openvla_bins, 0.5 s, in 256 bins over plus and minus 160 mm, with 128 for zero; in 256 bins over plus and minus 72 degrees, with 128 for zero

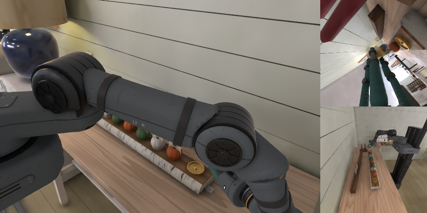R 147 116 665, -31 -40 86, -1 91 42, 34. Base. Camera 570, 3 -87 -49

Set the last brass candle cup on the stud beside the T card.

131 133 131 136 127 130 57 128 128 128
